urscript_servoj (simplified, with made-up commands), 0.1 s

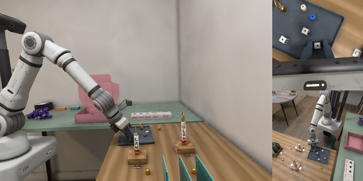R joints -2 27 112 53 24 96, 634 90 24, 40 34 -85, 64 -77 0, 28. Torso joints 361. Camera 802 -620 329, -18 98 -11, 98 17 -6
servoj([-0.0307, 0.4705, 1.9608, 0.9271, 0.4167, 1.6685])
rq_move(190)
set_torso([0.361])

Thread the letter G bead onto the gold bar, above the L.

servoj([-0.0306, 0.4697, 1.9598, 0.9233, 0.4179, 1.6726])
rq_move(254)
